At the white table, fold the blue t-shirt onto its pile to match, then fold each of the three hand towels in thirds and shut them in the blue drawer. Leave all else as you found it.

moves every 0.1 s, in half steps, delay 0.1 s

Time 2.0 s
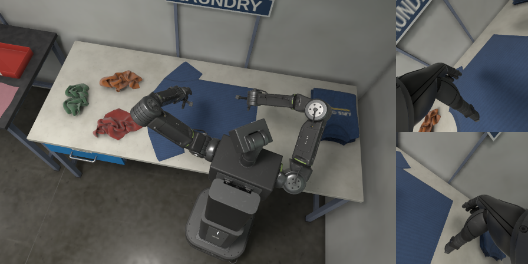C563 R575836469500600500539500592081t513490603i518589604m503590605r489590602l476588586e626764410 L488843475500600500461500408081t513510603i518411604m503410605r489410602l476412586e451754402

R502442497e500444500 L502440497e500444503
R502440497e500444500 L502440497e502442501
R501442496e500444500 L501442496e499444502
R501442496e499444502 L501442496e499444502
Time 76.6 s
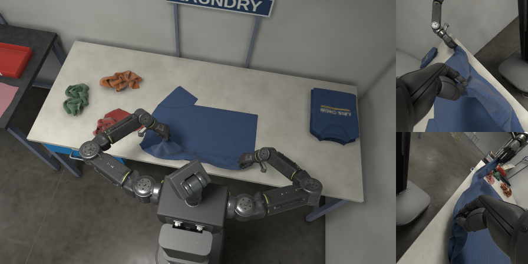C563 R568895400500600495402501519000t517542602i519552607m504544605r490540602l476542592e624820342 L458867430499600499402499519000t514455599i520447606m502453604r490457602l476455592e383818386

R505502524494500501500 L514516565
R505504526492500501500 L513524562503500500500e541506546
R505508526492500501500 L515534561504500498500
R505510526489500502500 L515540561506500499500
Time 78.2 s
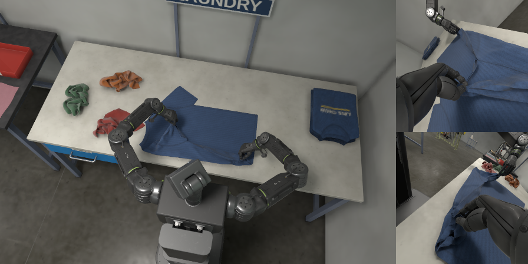C563 R571903415496597475402501519000t517542602i519552607m504544605r490540602l476542592e615825362 L466892466501600507402500519000t514455599i520447606m502453604r490457602l476455592e408831407

R502516511492500501500 L507548530507500498500
R502518511492500501500 L507550528507500498500
R501520508493500502500 L505554524508500499500
R502522507494500501500 L504556521507500500500
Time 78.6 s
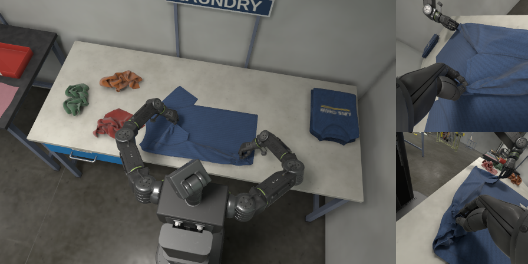C563 R571906417495595470402501519000t517542602i519552607m504544605r490540602l476542592e612828366 L467900472502600510402500519000t514455599i520447606m502453604r490457602l476455592e415835409

R501522506494500501500 L504552518507500500500
L503538512
R499508502
hold
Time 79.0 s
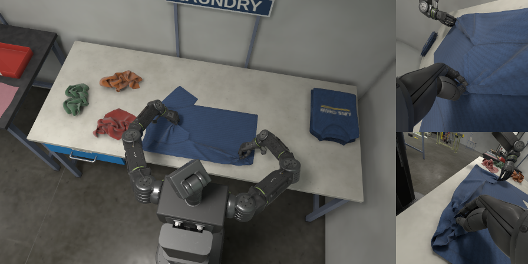C563 R572909418494594466402501518000t517542602i519552607m504544605r490540602l476542592e609831369 L468909475502599513402500519000t514455599i520447606m502453604r490457602l476455592e422840410

hold
hold
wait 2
R502500497503500500500t501526483i497473488 Lt503479486i497525489m502508497
R507500498t499515491i497480492m500496497r500503500l500503500 Lt501490494i497518493m501504498r500497500l500498500
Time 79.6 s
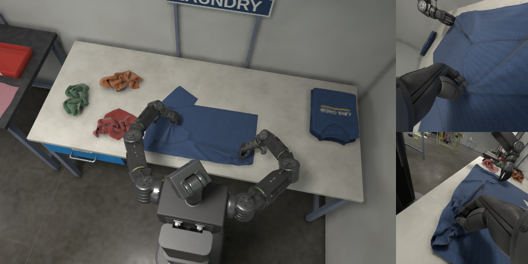C563 R572909418494594466402501519000t517542602i519552607m504544605r490540602l476542592e609831369 L468910475502599513402499519000t514455599i520447606m502453604r490457602l476455592e423841411

R508500499506500499500t497498500i498491497m500502500r500507500l500506500 Lt500507503i498507498m501499501r500493500l500495500
R511500498508500499500t496489503i500495498m500504501r500507500l500507500 Lt499516505i499503499m500497501r500493500l500493500
R511500498508500499500t496486503i500497498m500506501r500507500l500506500 Lt499521505i499500499m500493501r500492500
R511498498508500499500t496488502i500497498r500504500l500504500 Li500501499m500496501r500497500
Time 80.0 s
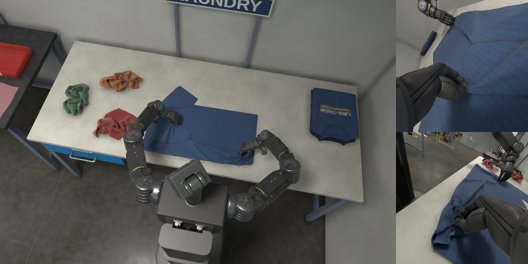C563 R573909418495595469402501519001t515535604i518551606m503547605r490547602l477548592e610830367 L468910476502599514402499519002t513465603i517449606m503451605r490451602l476449592e423841411

R510498497508500499500t497489501i500501499m500506501r500504500l500505500 L500496497t500511501i500495500m500494500r500494500l500494500
R510498497508500499500m500505500r500503500 Lt500502500i500498500m500498500r500498500l500496500
R508498499510500497500t499491500i500506500m500508500r500505500l500506500 L498496499t500503500i500494500m500495500r500494500l500493500
R510500500510500497500t500497500i500504501l500503500e504492498 L498496499t500500499i500497500m500498500r500498500l500497500
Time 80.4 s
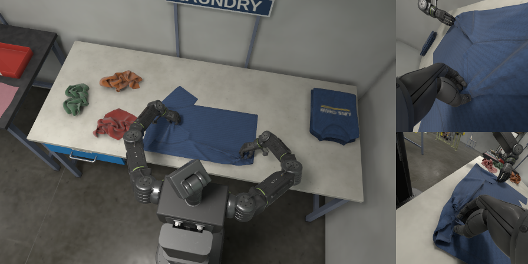C563 R574909419495596473402500519016t511523605i518551605m503552605r490551602l477553592e611830366 L468910476502599514402499519019t513478605i517446605m503445605r490445602l476444592e423841411

R509498502510500497500t501498499i500506500m500505500r500507500l500506500 L498496499t500505500i500494500m500495500r500494500l500494500
R509498502511500498500t501501499i500504500m500502500r500504500 L498494499t500502500i500498500m500498500r500498500l500498500
R509498502511500498500t501497500i500508500m500504500r500507500l500507500 Lt500506500i500495500m500494500r500494500l501494500
R512498501511500498500t501498500i500504500m500502500r500503500l500503500 L498494499t500502500i500498500m500498500r500498500l501498500
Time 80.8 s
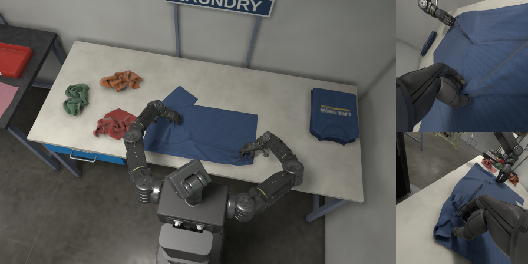C563 R576909419497598478402501519025t512520604i518557605m503559605r490558602l476560592e613829365 L468909476502599514402499519027t512480604i517441605m503441605r490440602l476439592e423841411

R510498500510500497500t501493500i500507500m500506500r500507500l500506500 Lt500506500i500494500m500494500r500494500l500494500
R510498503510500497500t500497500i500502500m500502500r500502500l500502500 L498494499t500502500i500498500m500498500r500498500l500499500
R512496507512500497500t500495500i500504500m500504500r500504500l500504500 L498488499t500504500i500496500m500496500r500496500l500496500
R515494514512500497500t500498500i500502500 L497480500t500502500i500498500m500499500r500499500l500499500
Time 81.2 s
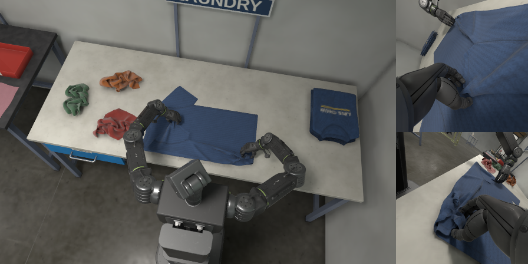C563 R578909420498599484402501519036t513515604i518564605m503564605r490564602l476566592e614828363 L468909476502599514402499519036t512485604i517436605m503436605r490435602l477434592e423840411

R517492518512500497500t500497500i500502500m500503500r500503500l501503500 L497474500t500503500i500497500m500498500r500498500l500497500
R520490520512500497500i500502500m500502500r500502500l501502500 L496470499m500498500r500498500
R520490520514500498500t500498500 L497468500
R520490520514500498500t500498500m500502500r500502500l500501500 L497468500t500502500i500499500m500498500r500498500l500499500
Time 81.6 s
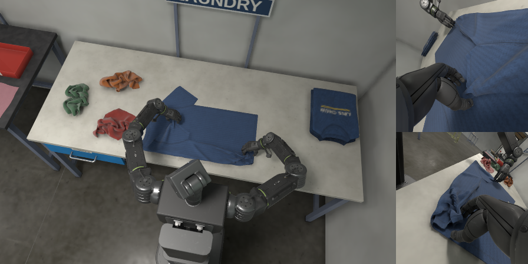C563 R581908423499600490402501519042t513512604i518566605m503567605r490567602l477569592e614828362 L467906477502599514402499519042t512488604i517433605m503434605r490433602l477431592e422839411

R518492519512500497500i500501500 L498468499i500499500
R519488522511500498500m500501500r500501500 L498468499e495480504
R515466524508500499500 L494460498
R511442526 L494448498
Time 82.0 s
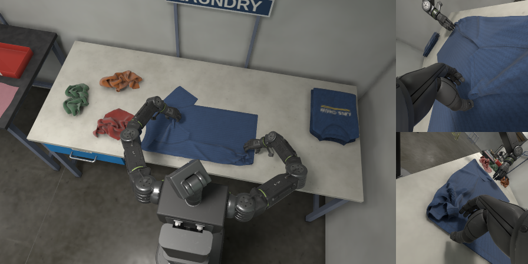C563 R584907427500600497402501519045t512511604i518568605m503568605r489569602l477570592e615828361 L467901477502599514402499519045t512489604i518432605m503432605r490432602l477430592e420836411

R507424528e499464512 L491442496
R504416528 L492436494
R504412528 L490436493
R504412528 L491436496
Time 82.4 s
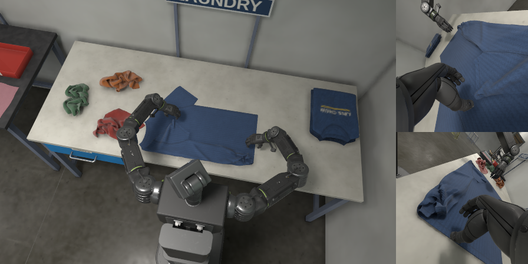C563 R586896432500600500402500519045t512510604i518568605m503568605r489569602l477570592e615822363 L466891477502599514402499519045t512490604i518432605m503432605r490431602l477430592e415831411

R506412529 L491436496
R505418526 L491440496
R503438520 L494456495
hold
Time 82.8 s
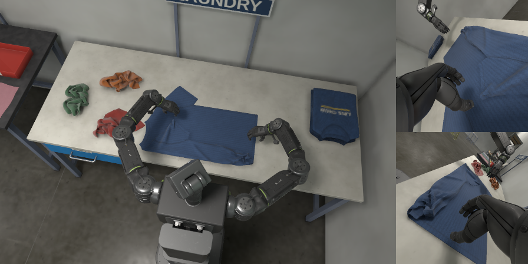C563 R586884436500600500402500519045t512510604i518568605m503568605r489569602l477570592e615818364 L465882476502599514402499519045t512490604i518432605m503432605r490431602l477430592e413827410

hold
L500496497
hold
hold
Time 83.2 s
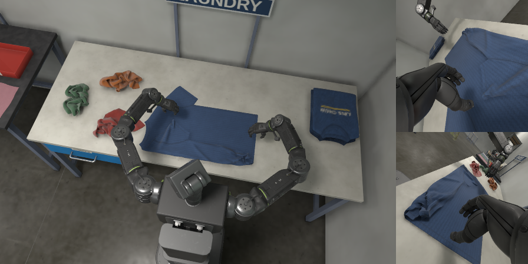C563 R587879438500600499402500519045t512510604i518568605m503568605r489569602l477570592e614817365 L464879476502599514402499519045t512490604i518432605m503432605r490431602l477430592e412826410

B502500500
B509500500
B520500500
B530499500
B538499500
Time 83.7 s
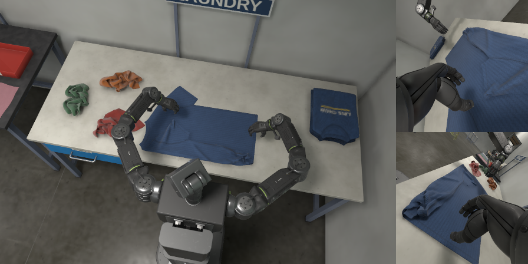C563 R587879440500600500402500519045t512510604i518568605m503568605r489569602l477570592e615817369 L465879479502599514402499519045t512490604i518432605m503432605r490431602l477430592e413826414

B545499500
B550499500
B551499500
B550499500
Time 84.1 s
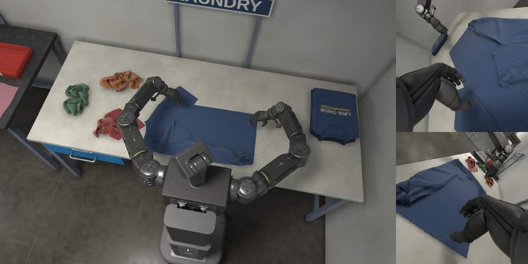C563 R591879459500600499402500519045t512510604i518568605m503568605r489569602l477570592e618817386 L469879498502599513402499519045t512490604i518432605m503432605r490431602l477430592e417826431

B548499500
B543499501
B536499501
B526499500
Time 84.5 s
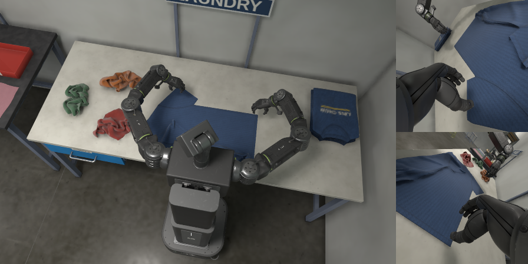C563 R595880479500600499402500519045t512510604i518568605m503568605r489569602l477570592e623817405 L473880517502599513402499519045t512490604i518432605m503432605r490431602l477430592e420826450

B516500500
hold
hold
hold
